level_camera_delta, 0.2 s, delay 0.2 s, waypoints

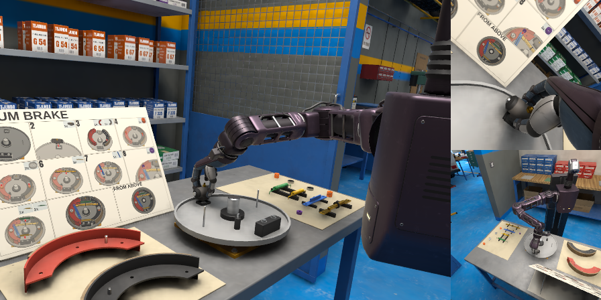R -30 313 882, 1 100 0, -73 0 68, 20, tips 12 23 104, 20 56 105, 5 56 105, -8 36 47, -18 35 43. Base. Camera 378, 2 22 98, 100 -8 0

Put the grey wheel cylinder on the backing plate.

R500507499501501500485t502515496i499493498m500493497r500500500l501499501 B500500500
